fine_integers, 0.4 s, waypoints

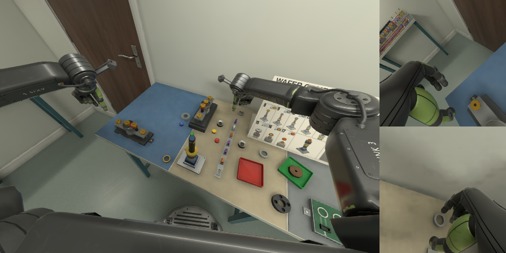R 663 -203 69, 1 -1 -100, 77 -64 1, 32, tips 15 14 124, 15 79 125, 6 44 74, -10 40 66, -21 39 60. L 482 438 175, 0 0 -100, -51 -86 0, 41, tips 15 -19 124, 24 -74 125, 6 -75 125, -10 -40 66, -22 -39 60. Base. Head 6 50. Camera 100 9 544, 63 6 -77, 10 -99 0
66265,-20309,6896,28303,13353,118,3204,1491,1446,12418,1529,7940,12536,630,4361,7441,-986,4018,6583,-2148,3896,6000,48248,43843,17478,-30278,8255,67,4081,1531,-1885,12444,2374,-7440,12497,621,-7492,12522,-976,-4001,6567,-2159,-3895,5954,0,0,0,1007,8803

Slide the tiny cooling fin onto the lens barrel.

67661,-24182,5771,28274,13349,177,3149,1503,1498,12439,1533,7980,12556,631,4361,7451,-987,4020,6564,-2129,3899,6011,48233,43882,17442,-30281,8247,81,4054,1520,-1907,12443,2377,-7492,12455,598,-7564,12581,-977,-4004,6577,-2124,-3957,5891,5,-7,0,1004,8802
